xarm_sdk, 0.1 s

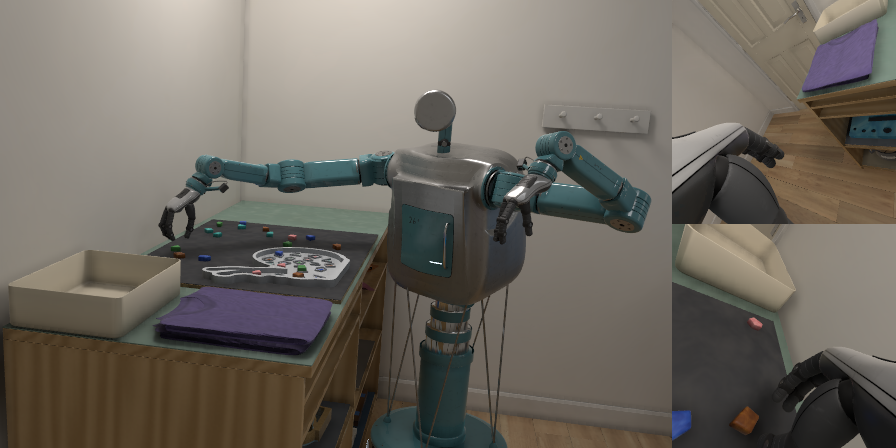R 701 -466 927, 0 0 -100, 100 -5 0, 34, tips 15 22 124, 24 71 125, 7 72 125. L 369 441 1080, 0 0 -100, -100 0 0, 96, tips 15 12 123, 21 -106 124, 4 -106 125. Base. Camera 1706 1304 1406, -66 -72 -21, -74 67 5
right.set_servo_cartesian([701.3, -466.4, 927.3, 180.0, 0.2, 87.2])
right.set_gripper_position(300)
right.move_thumb(15.0, 22.5, 124.1)
right.move_index(24.1, 71.2, 125.2)
right.move_middle(6.5, 71.6, 124.8)
left.set_servo_cartesian([369.1, 440.7, 1079.8, 180.0, 0.0, -90.0])
left.set_gripper_position(850)
left.move_thumb(15.2, 12.0, 123.1)
left.move_index(21.2, -105.7, 124.2)
left.move_middle(4.1, -106.2, 125.3)
base.move(0.0, 0.0, 0.0)

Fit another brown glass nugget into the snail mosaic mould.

right.set_servo_cartesian([708.2, -456.4, 901.9, 179.6, 0.0, 87.7])
right.set_gripper_position(301)
right.move_thumb(15.0, 22.6, 124.1)
right.move_index(23.3, 71.1, 125.2)
right.move_middle(6.6, 71.5, 124.8)
left.set_servo_cartesian([369.4, 440.9, 1079.5, 180.0, 0.0, -90.0])
base.move(0.1, 0.1, 0.0)
